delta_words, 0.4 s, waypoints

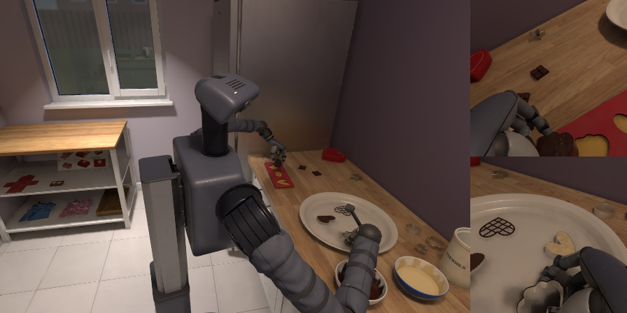R 475 753 793, -25 85 47, 88 0 47, 24, tips 11 20 124, 27 73 126, 7 45 63, -10 43 56, -22 42 50. L 265 711 1344, 1 95 -31, -100 0 -2, 15, tips 15 -24 124, 15 -65 125, 7 -45 63, -10 -42 56, -22 -42 51. Base. Camera 764, 1 45 89, 100 -2 0

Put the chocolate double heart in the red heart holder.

R down 1 open 11t504489500i489511499m500500502r500499502l500500502 L right 1 down 21 near 43 tipaway 0 close 15t501488498i502512497m500500500r500499500l501500500 B500500500
